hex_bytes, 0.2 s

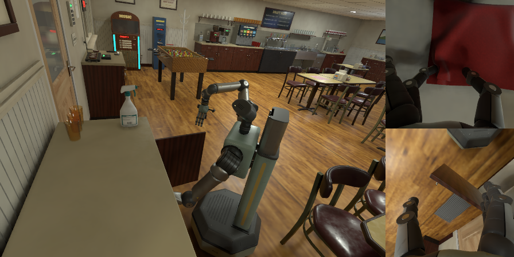R 161 733 1435, 0 100 0, -41 0 -91, 126, tips 0 -75 145, 23 74 147, 0 74 147, -23 74 147. L -394 1128 849, -53 84 7, 14 1 99, 48, tips 0 34 145, 23 -103 129, 0 -32 147, -23 -103 129. Camera 1562, 5 49 87, 99 -11 0

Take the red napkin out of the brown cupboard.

8008008008008008000008008008008008008008008008008008008007F37FF8148008008009D1800800800800800800800800800800800800
